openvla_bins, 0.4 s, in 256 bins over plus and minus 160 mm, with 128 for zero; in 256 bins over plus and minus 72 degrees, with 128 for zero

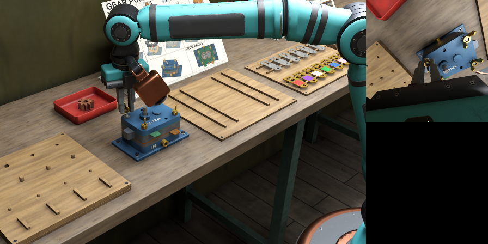R -146 -38 1359, -3 85 53, 91 -19 36, 15. Camera 795, 3 -85 -53

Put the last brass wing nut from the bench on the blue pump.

128 134 132 128 128 128 0
